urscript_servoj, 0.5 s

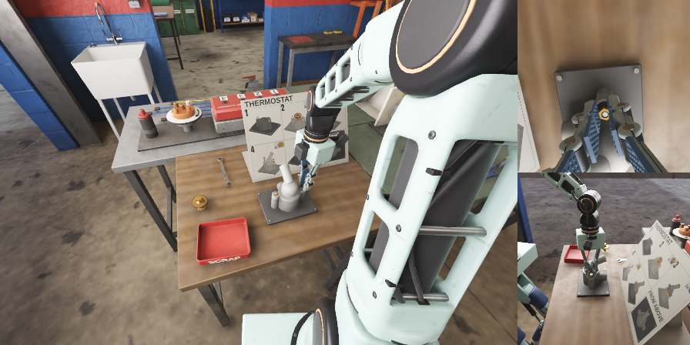R joints 11 16 9 114 -3 51 65, 452 -25 958, 0 0 -100, -91 -42 0, 12. Torso joints 320. Base. Camera 1 134 1459, 71 -1 -71, -2 -100 0
servoj([0.1925, 0.2738, 0.1572, 1.9843, -0.0609, 0.8869, 1.1293])
rq_move(232)
set_torso([0.320])
set_base([0.000, 0.000, 0.0000])

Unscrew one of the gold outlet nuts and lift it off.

servoj([0.2996, 0.2913, 0.2919, 1.9695, -0.1050, 0.8968, 0.2904])
rq_move(205)
